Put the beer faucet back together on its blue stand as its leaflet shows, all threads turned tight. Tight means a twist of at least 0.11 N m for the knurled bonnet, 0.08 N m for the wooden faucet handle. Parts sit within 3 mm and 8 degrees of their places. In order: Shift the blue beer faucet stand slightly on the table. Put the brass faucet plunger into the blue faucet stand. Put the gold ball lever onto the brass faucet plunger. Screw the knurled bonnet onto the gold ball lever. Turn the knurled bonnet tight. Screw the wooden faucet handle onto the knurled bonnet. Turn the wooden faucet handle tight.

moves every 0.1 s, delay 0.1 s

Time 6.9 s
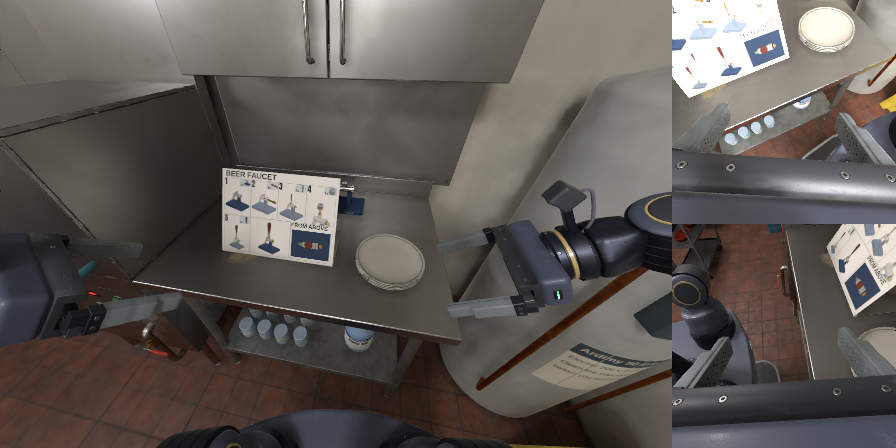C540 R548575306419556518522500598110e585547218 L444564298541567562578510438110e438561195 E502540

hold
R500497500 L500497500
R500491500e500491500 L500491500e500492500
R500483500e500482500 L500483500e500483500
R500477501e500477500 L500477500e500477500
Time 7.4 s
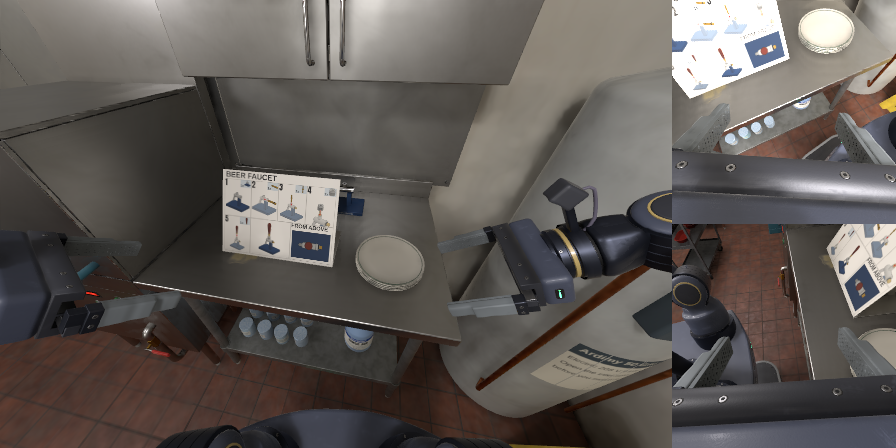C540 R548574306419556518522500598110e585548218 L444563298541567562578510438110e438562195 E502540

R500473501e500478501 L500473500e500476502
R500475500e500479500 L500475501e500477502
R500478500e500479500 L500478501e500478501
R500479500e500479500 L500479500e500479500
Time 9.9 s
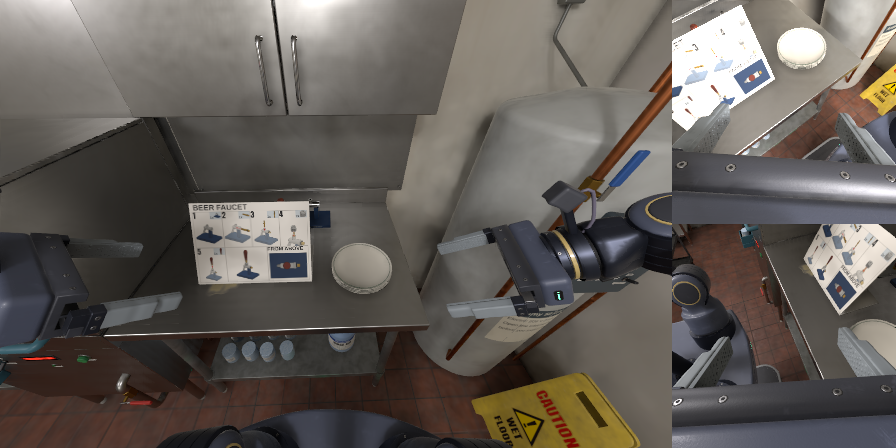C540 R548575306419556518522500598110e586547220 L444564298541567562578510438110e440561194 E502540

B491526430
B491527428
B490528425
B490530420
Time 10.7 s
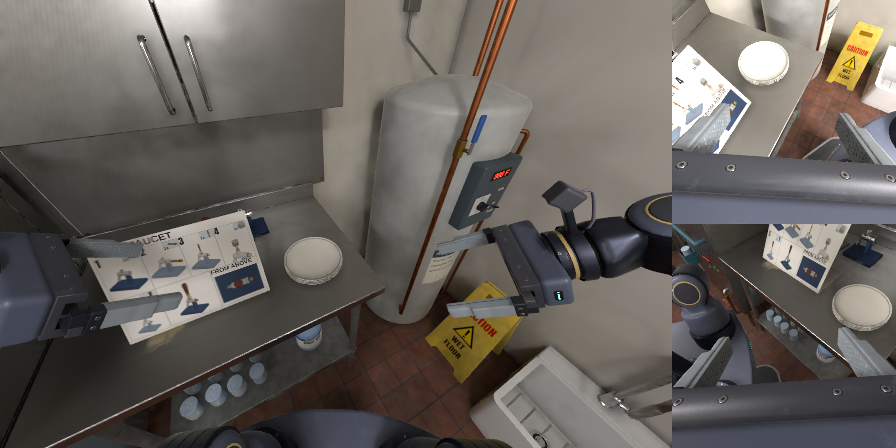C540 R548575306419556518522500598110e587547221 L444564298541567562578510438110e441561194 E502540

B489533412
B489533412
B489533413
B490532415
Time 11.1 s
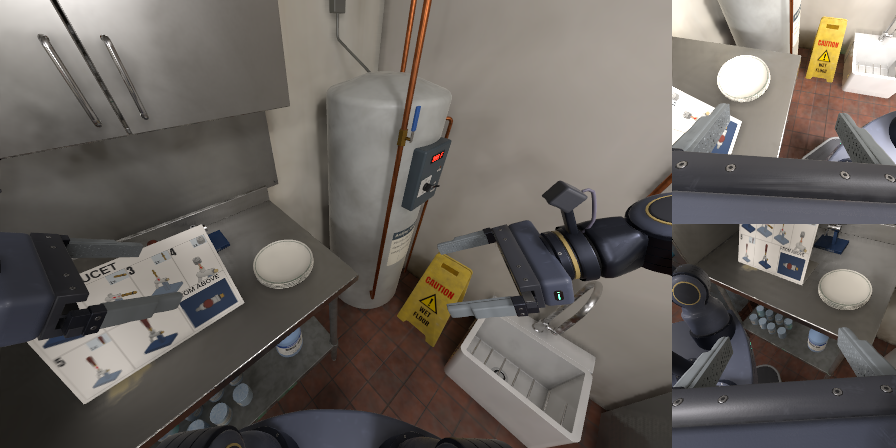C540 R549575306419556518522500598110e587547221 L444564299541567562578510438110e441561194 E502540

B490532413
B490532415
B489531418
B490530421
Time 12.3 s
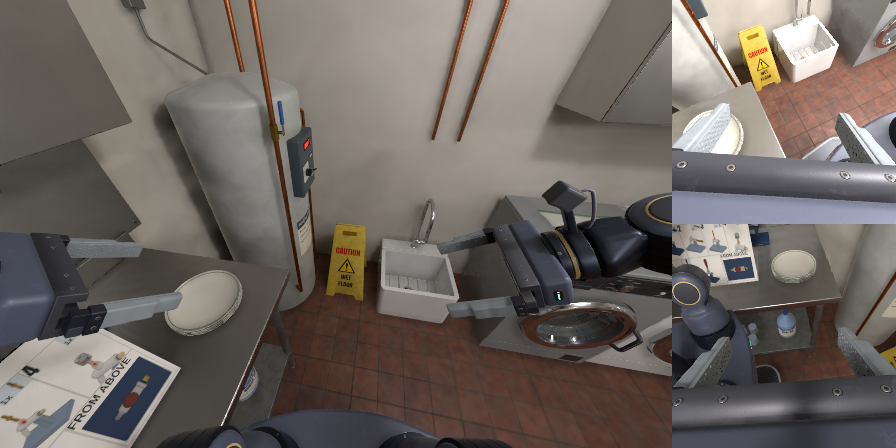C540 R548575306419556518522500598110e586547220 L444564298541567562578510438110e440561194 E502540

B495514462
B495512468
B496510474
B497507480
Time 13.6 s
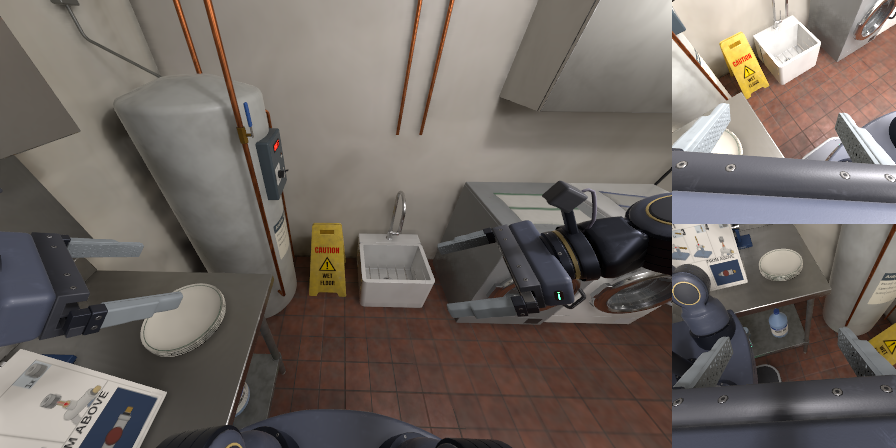C540 R549575305419556519523500597110e584547217 L445564299541567562577510437110e438561196 E502540

E577502
E608503
E634504
E651504
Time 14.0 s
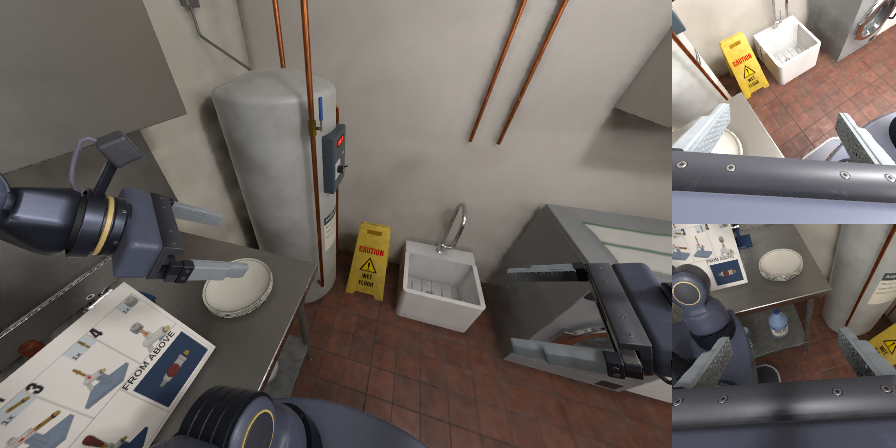C540 R571574288429556544553500585110e577547193 L471564315559567545553510416110e431560219 E521540

E660504
E659504
E648504
E628504
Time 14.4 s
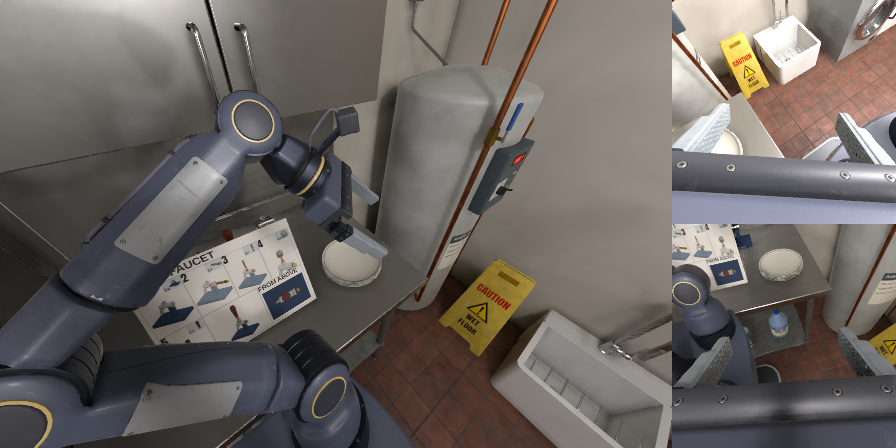C541 R594574236471556578594500535110e540546157 L531564319574567500490510401110e441560268 E559541

E600503
E565502
hold
hold
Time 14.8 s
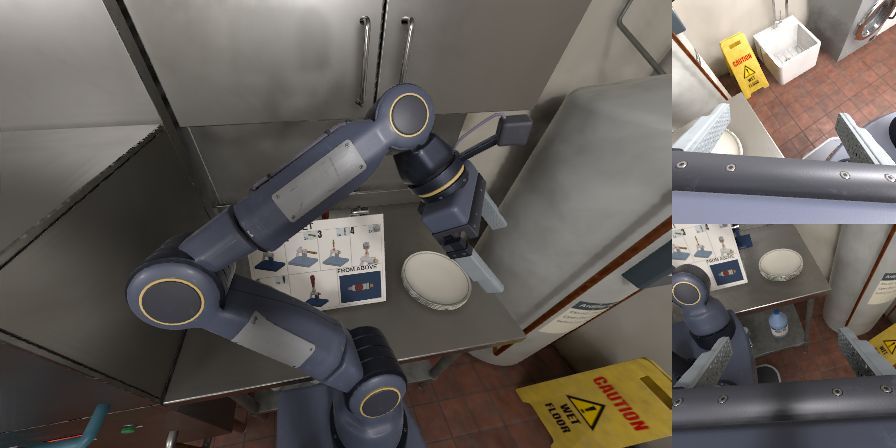C542 R589574200505556583600500494110e508546150 L565563301568567470451510413110e462560291 E582542

hold
hold
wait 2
L502500501499499501460
L513503507493494503460
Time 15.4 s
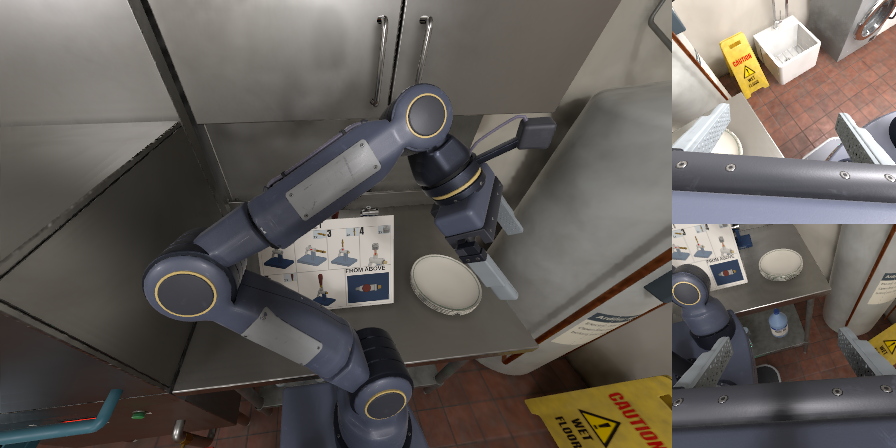C542 R588574197508556583600500491110e506546150 L567563300567567468449510415110e464560292 E584542

L525508515489489507460
L529524527493489513500
L525540536500494518460
L511551538507502521460
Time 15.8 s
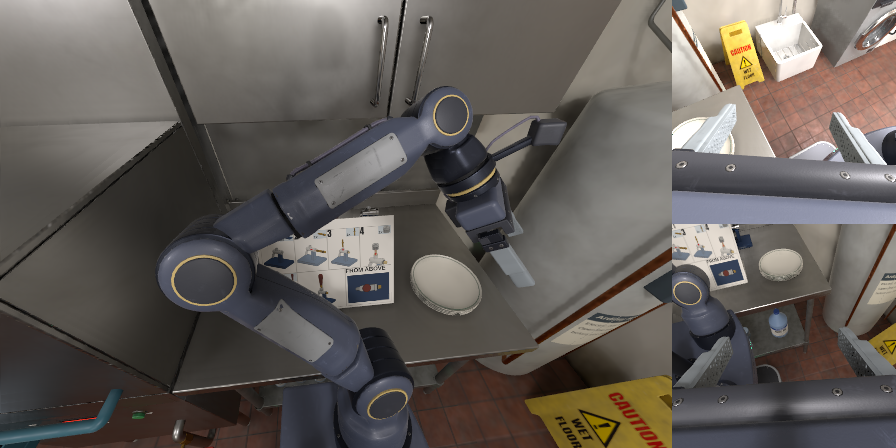C542 R588574197508556583600500491110e506546150 L575568306563571468459496409090e472553293 E584542

L498556539511508524500
L486556538512515525500
L479555539512520525500
L479549543510526522500
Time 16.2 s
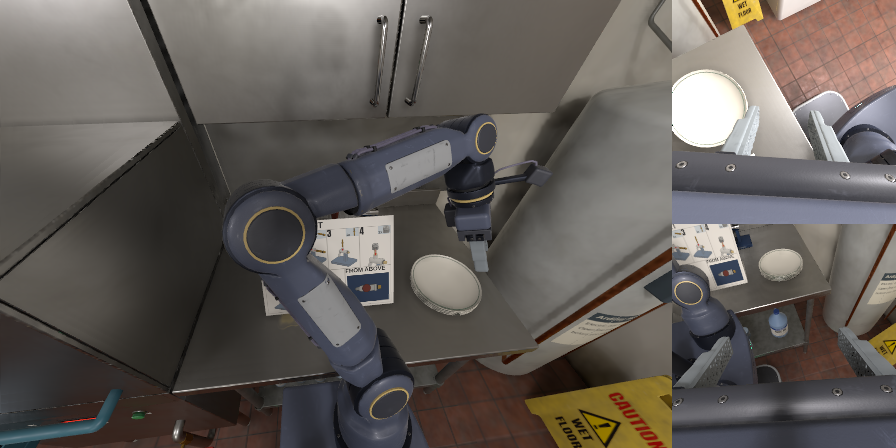C542 R588574197508556583600500491110e506546150 L576591322533591474451493413050e489544299 E584542

L482544549507531518500
L492538553504534510500
L500535557503537504500
L510530558503538497500
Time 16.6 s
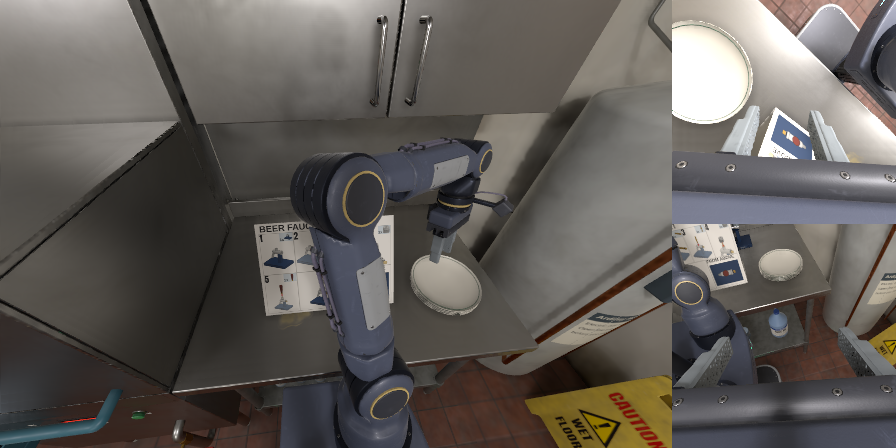C542 R588574197508556583600500491110e506546150 L569610342499597477422485439050e510540307 E584542

L517526558504537493500
L520525559505537491500
L520524560506538490500
L517523563508539491500
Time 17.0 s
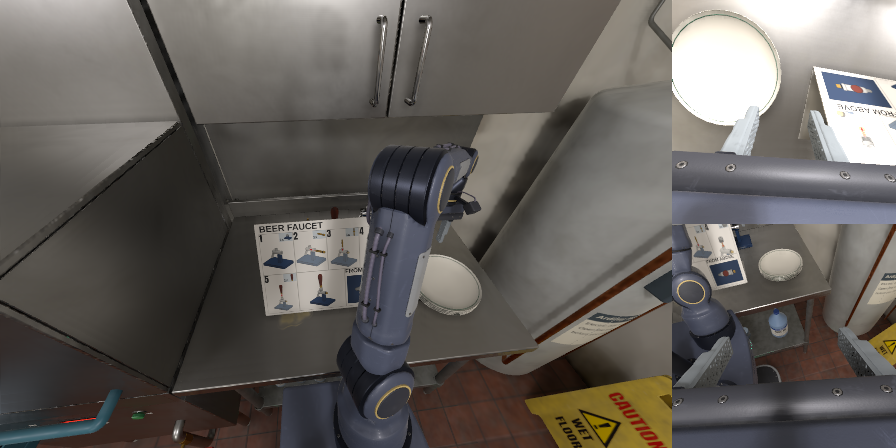C542 R588574197508556583600500491110e505546150 L575622366495598483401493488050e533542316 E584542

L511523564509539493500
L501522564509539496500
L491520563509539499500
L480516561509538501500
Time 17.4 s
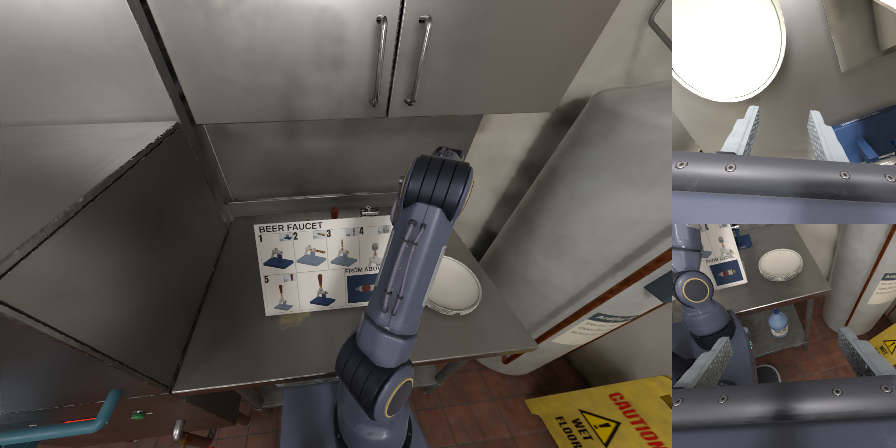C542 R588574197508556583600500491110e505546150 L578632392497600495410500543050e546552328 E584542

L471512558508536503500
L462509555507534506500
L456506551506532508500
L451503547505531510500
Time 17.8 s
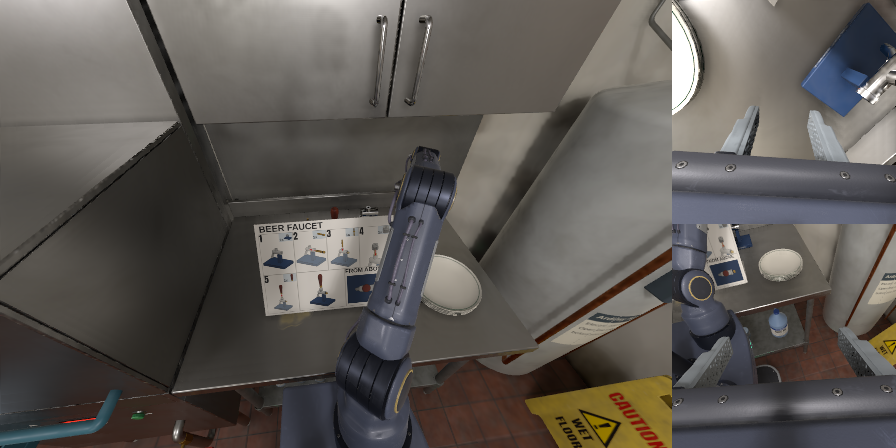C542 R588574197508556583600500491110e505546150 L567638417493599507443490582050e547563340 E584542

L452502540504529510500
L460500530503523508500
L471499520502516506500
L486499509501508504500
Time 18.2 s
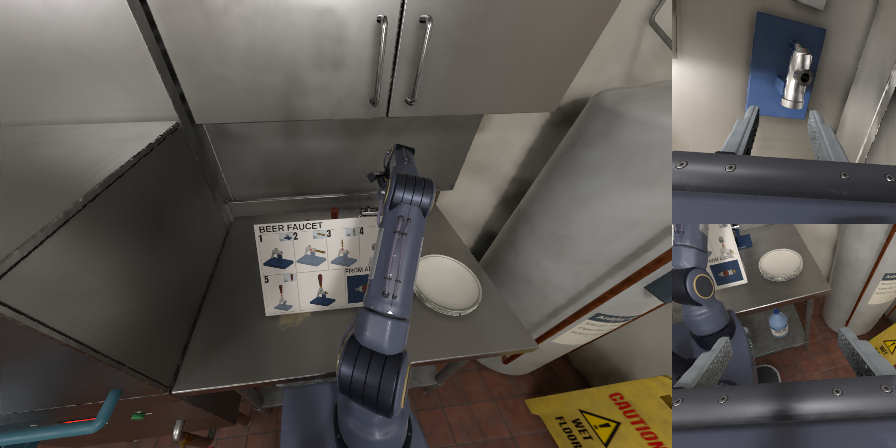C542 R588574197508556583600500491110e506546149 L548640433484597516482481597050e543571348 E584542

L496498502501502501500
L500498499
hold
hold
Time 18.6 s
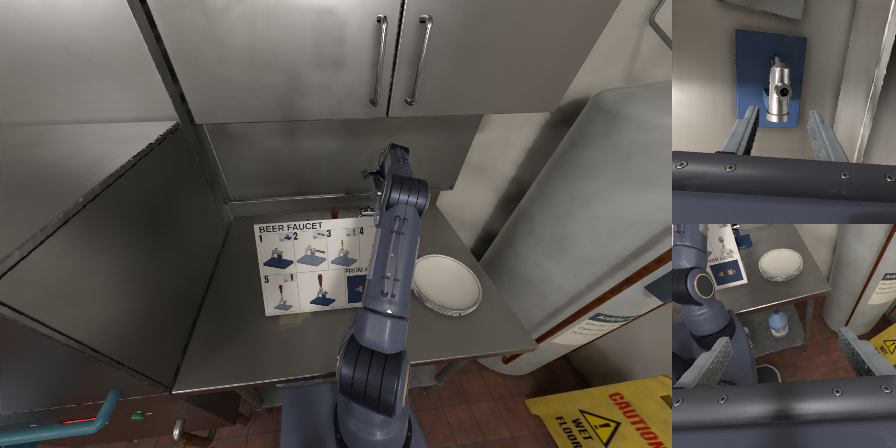C542 R588574197508556583600500491110e506546150 L544640436482597518490480597050e542572349 E584542

hold
L500498499
L500497498
hold
hold
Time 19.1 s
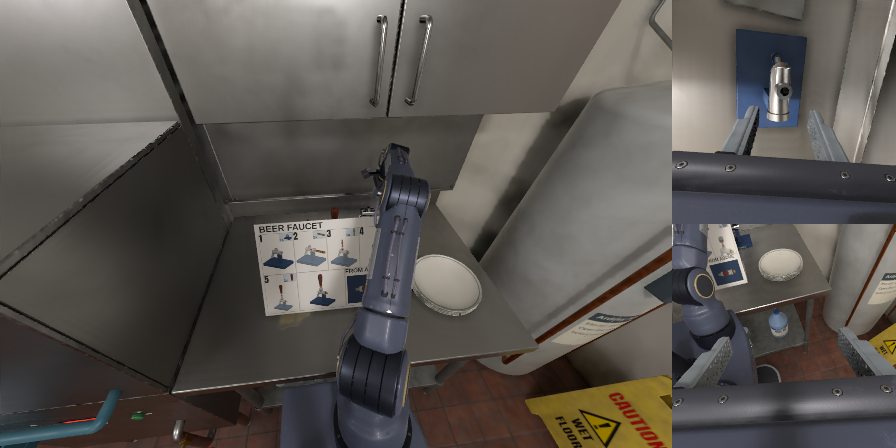C542 R588574197508556583600500491110e506546150 L545640436482597519490479597050e542572349 E584542

hold
L500507499
L500515498500499500500
L498520499
L497520500500499500500
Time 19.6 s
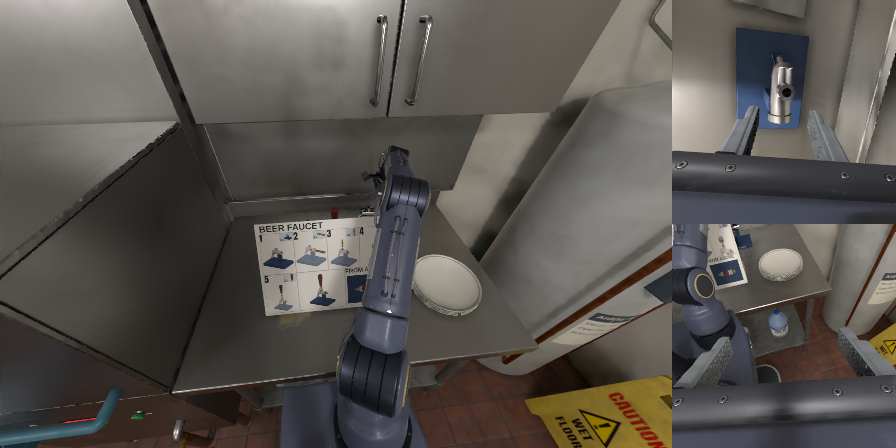C542 R588574197508556583600500491110e506546150 L545643436482597518489479597050e542572349 E584542

L496520501
L496518502
L496514502
L497511502
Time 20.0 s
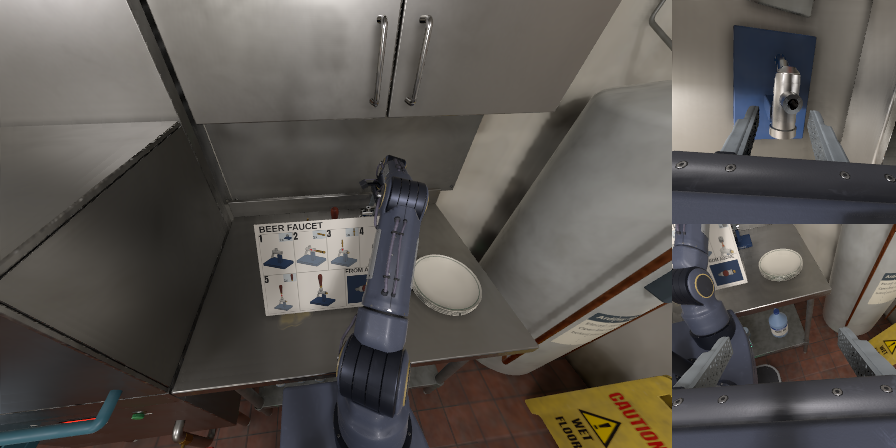C542 R588574197508556583600500491110e506546150 L544652437482597518488480597050e542575351 E584542

L499505500
hold
hold
hold
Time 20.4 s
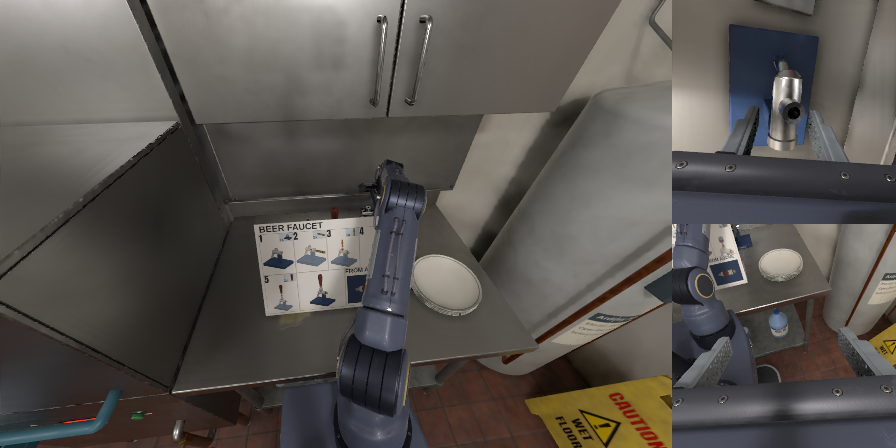C542 R588574197508556583600500491110e506546150 L543655437482597518488480597050e542577352 E584542

L499499499500500500460
L499499499500500500460
L499499499500500500460
hold
L500498499500500500464
hold
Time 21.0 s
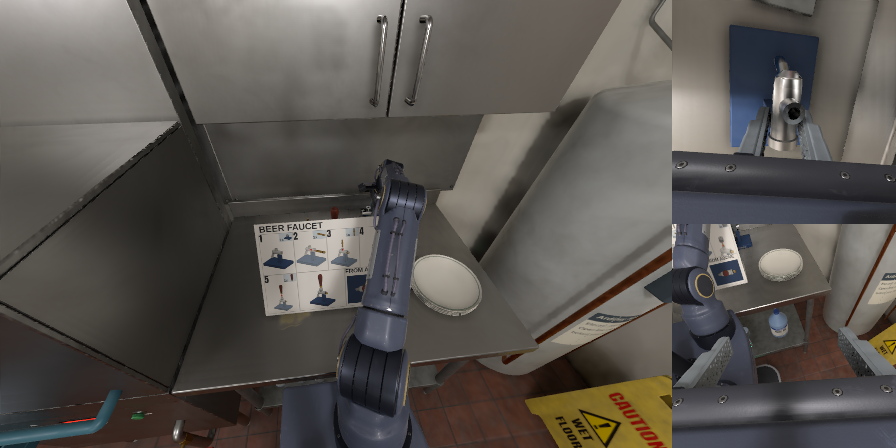C542 R588574197508556583600500491110e506546150 L543655437482597518488480597028e542577352 E584542

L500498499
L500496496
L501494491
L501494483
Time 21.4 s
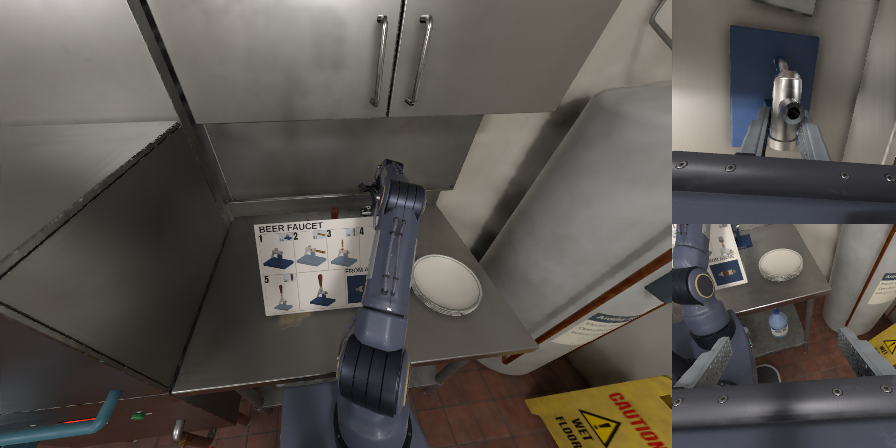C542 R588574197508556583600500491110e506546149 L543655437482597517488481597028e542577352 E584542

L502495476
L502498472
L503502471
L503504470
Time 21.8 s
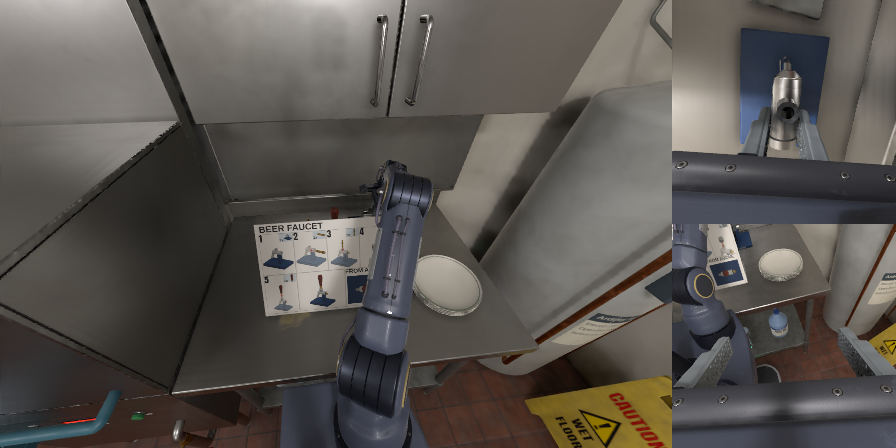C542 R588574197508556583600500491110e506546149 L544653431482596521489477597025e542569346 E584542

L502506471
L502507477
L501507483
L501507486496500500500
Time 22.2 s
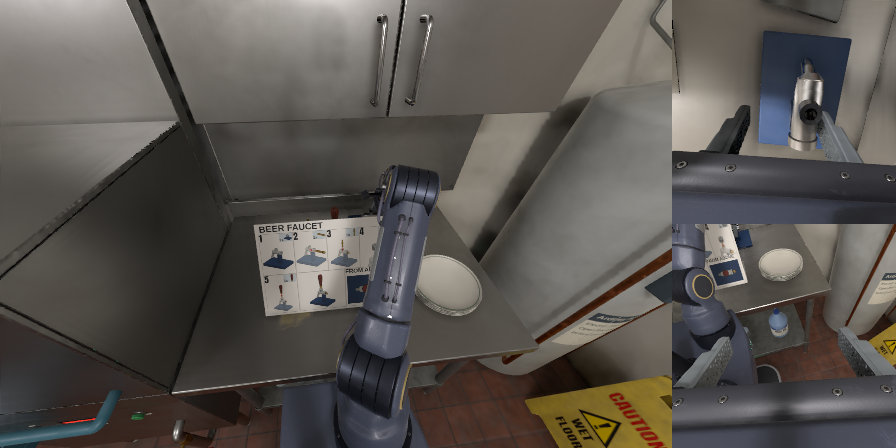C542 R588574197508556583600500491110e506546149 L544653424482596522488476596068e542563341 E584542

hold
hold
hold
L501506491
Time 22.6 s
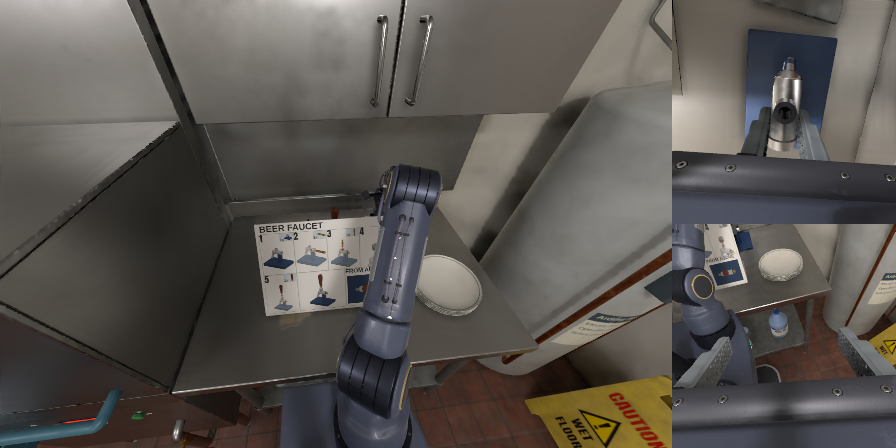C542 R588574197508556583600500491110e506546149 L544653424481596523489475596025e542562341 E584542

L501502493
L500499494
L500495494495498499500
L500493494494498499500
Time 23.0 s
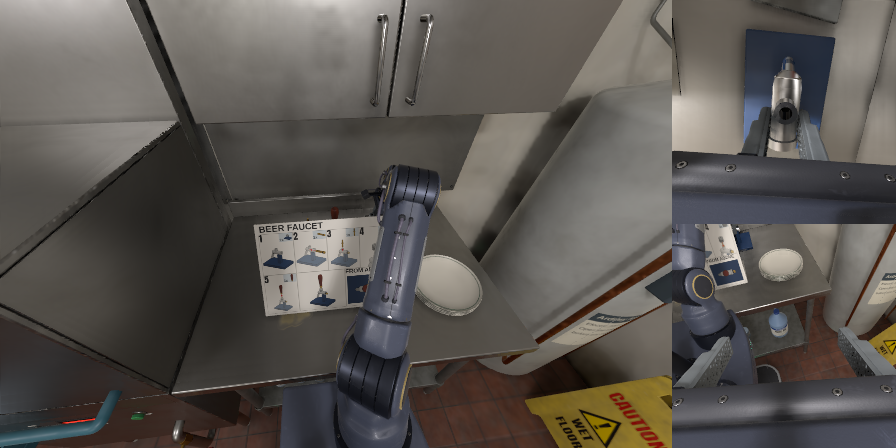C542 R588574197508556583600500491110e506546149 L544653424482596521490477597025e542563341 E584542

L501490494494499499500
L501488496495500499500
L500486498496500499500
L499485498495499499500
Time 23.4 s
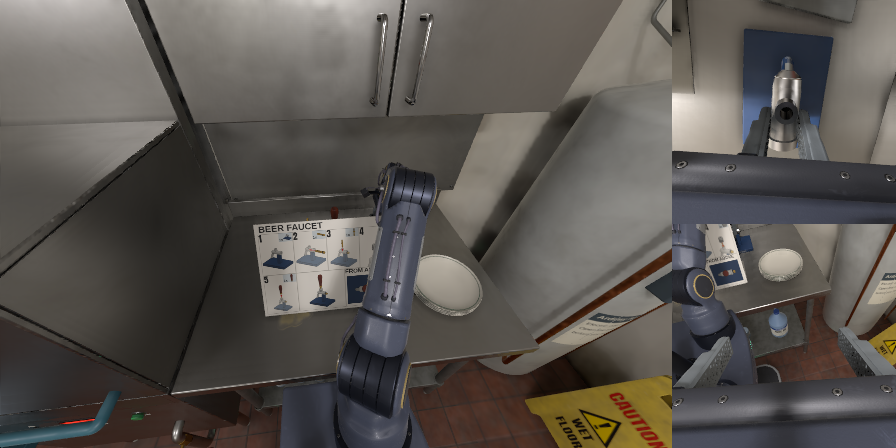C542 R588573197508556583600500491110e505546149 L544654422483598511489487598025e542566343 E584542

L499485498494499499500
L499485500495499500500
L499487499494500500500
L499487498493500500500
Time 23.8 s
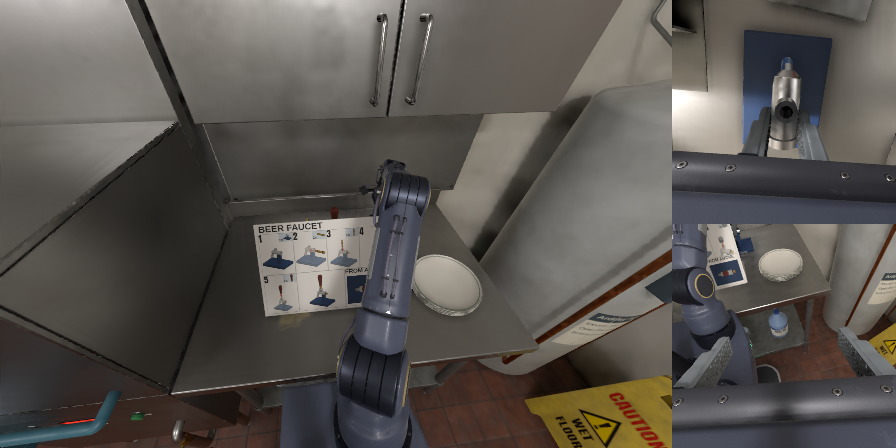C542 R588573196507556583600500491110e505546149 L544654421485599500488498599025e541571347 E584542

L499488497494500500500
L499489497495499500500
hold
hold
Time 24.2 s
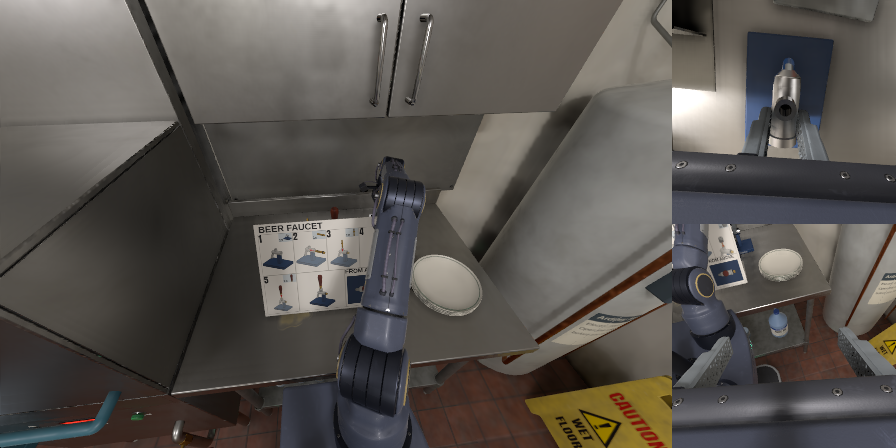C542 R588574196508556583600500491110e505546149 L544653421485599492488506599025e541575350 E584542

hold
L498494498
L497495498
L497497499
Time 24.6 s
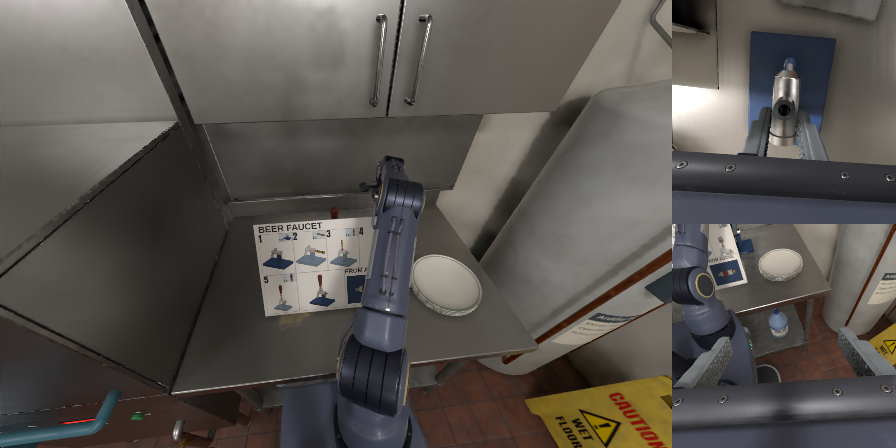C542 R588574197508556583600500491110e505546149 L545653421485599492488507599025e541576351 E584542

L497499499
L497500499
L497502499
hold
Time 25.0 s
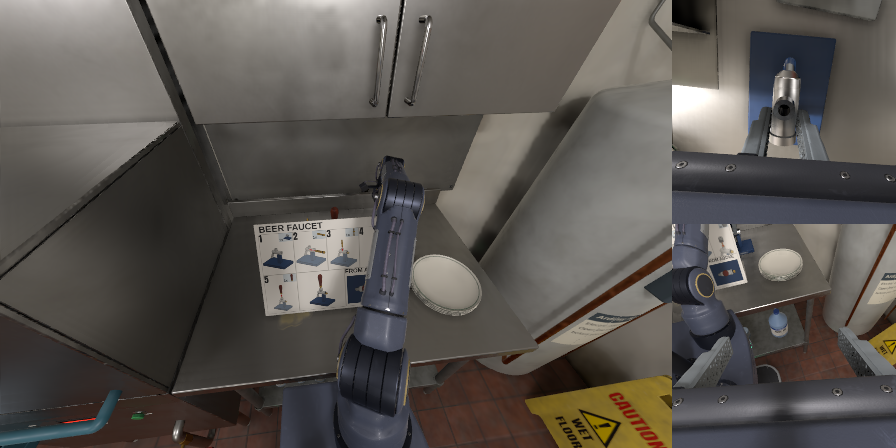C542 R588574197508556583600500491110e505546150 L545653422485599492488507599025e541576352 E584542

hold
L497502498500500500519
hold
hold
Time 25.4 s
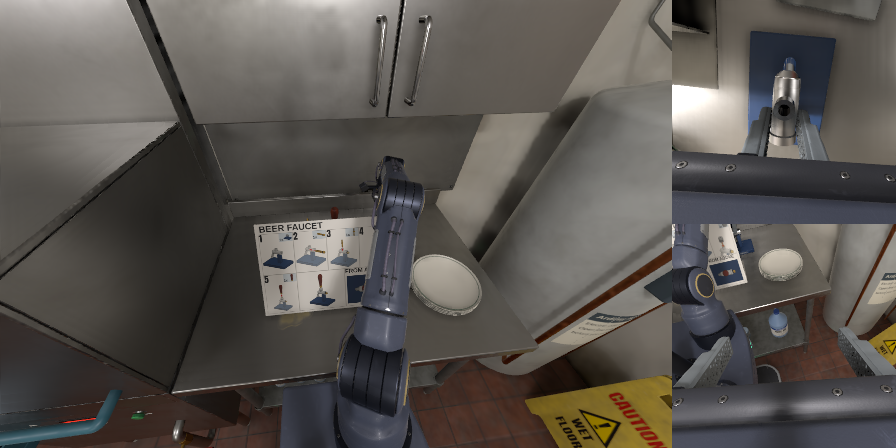C542 R588574197507556583600500491110e505546150 L545653422486599492488506599025e541576352 E584542

hold
hold
hold
L500495498
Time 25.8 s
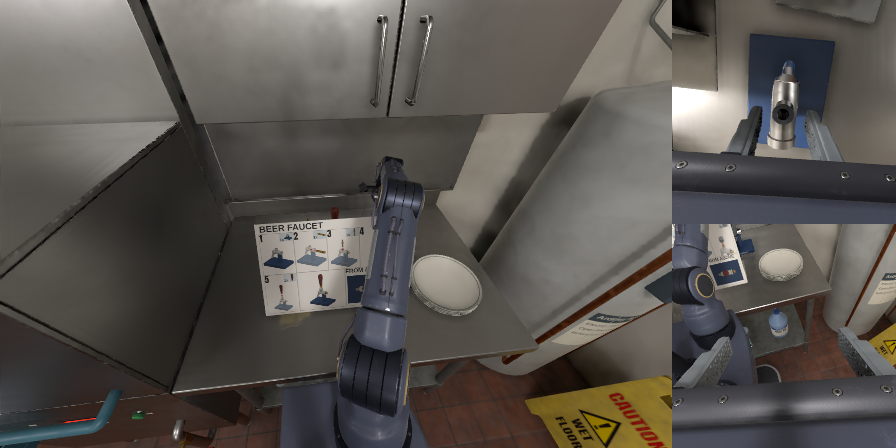C542 R588574197508556583600500491110e506546150 L544653422485599492488506599044e541576352 E584542

L500482499
L494472499500501500483
L484469498501501501500
L468475497503501502500
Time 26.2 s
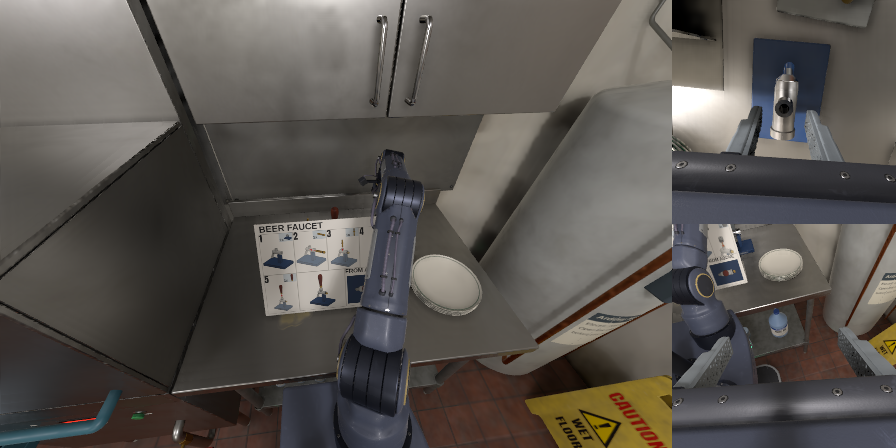C542 R588574197508556583600500491110e505546150 L543645422485599492489506599044e540574351 E584542

L451485495505502502500
L439494495506503502500
L436499495506502503500
L436502495506502503500
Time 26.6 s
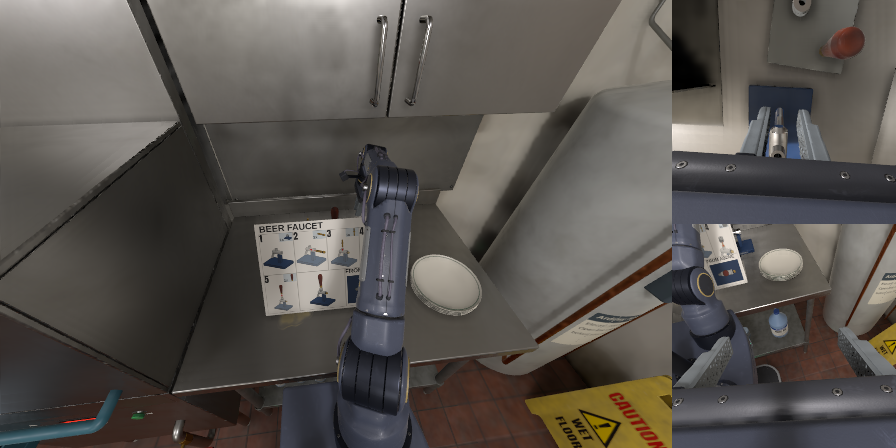C542 R588574197508556583600500491110e506546150 L522640421482598499491499600027e533565345 E584542

L438503495506503503500
L439504496506503503500
L439506496506502503500
L440509495505502502500
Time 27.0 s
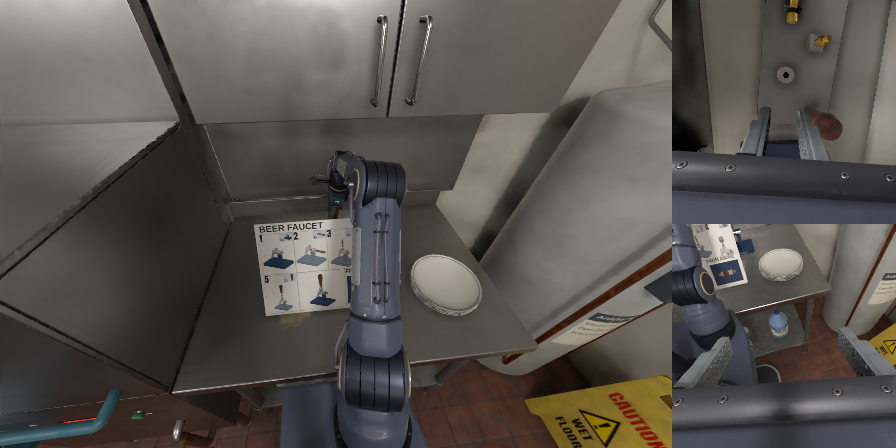C542 R588574197508556583600500491110e506546150 L496642419478597508495490599027e525560342 E584542

L443510495505502502500
L451510496505502502500
L464509497
L478506498502501501500
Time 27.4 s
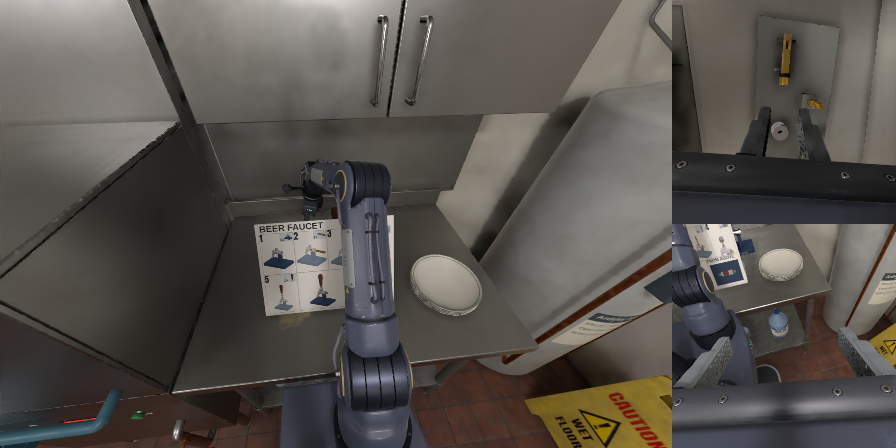C542 R588574197508556583600500491110e506546150 L474647417476596515498484599027e518560342 E584542

hold
L499499499
hold
hold
L499512501500499500500
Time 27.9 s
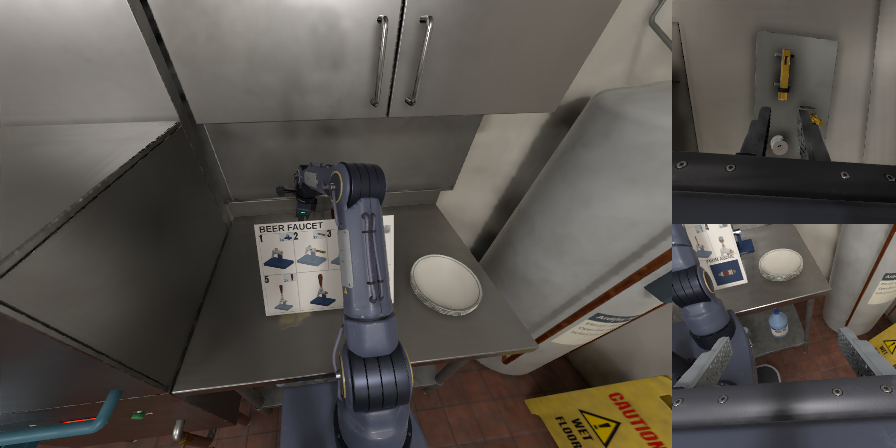C542 R588574197508556583600500491110e506546150 L470648417476596517499483598027e516561342 E584542

L498525503
L498534505
L498536506500499500500
L498534505
